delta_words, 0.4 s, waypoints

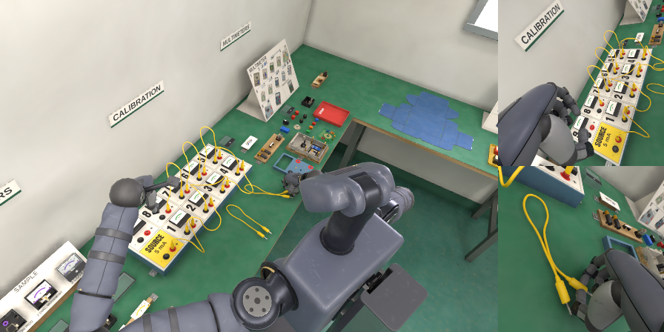R 289 1182 950, 0 100 0, -52 0 86, 0, tips 18 37 105, 19 57 107, 7 44 63, -10 42 57, -22 42 51. L -190 806 581, 19 98 6, 29 0 -96, 11, tips 17 -29 106, 17 -66 107, 6 -44 74, -10 -40 66, -21 -39 60. Base. Camera 1178, 7 73 68, 100 -9 0

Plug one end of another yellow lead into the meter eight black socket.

R right 1 up 1 near 1 cw 1t503517489i504481487m500500500r499501499l500500501 L right 0 open 1t500501500i501499500m500500500r500499500l500500500 B500500500
